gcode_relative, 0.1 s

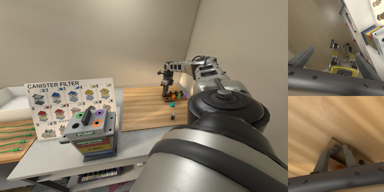R 324 -687 55, 0 1 -100, 1 -100 -1, 36. L 362 178 417, 0 0 -100, 0 -100 0, 110. Base. Head -54 38. Camera 91 -70 506, 46 -64 -61, -81 -59 0

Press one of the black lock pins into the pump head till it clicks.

T1 G91 G1 X-0.1 Y-0.1 Z-2.4 A-0.3 B0.4 C0.0 S7.6
